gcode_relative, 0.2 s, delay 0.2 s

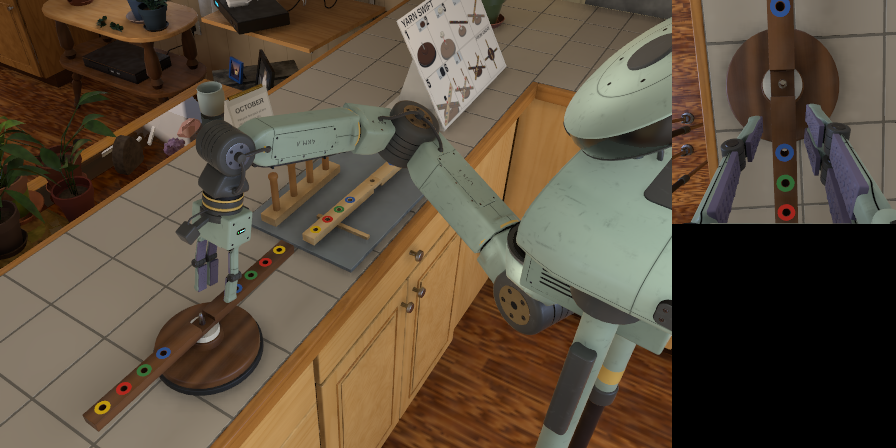R 641 329 121, -2 26 -97, 100 7 0, 43. Base. Camera -13 738 869, 52 -56 -64, -75 -66 -3

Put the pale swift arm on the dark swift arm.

G91 G1 X3.9 Y-27.3 Z-2.1 A0.3 B0.3 C-10.9 S43.5
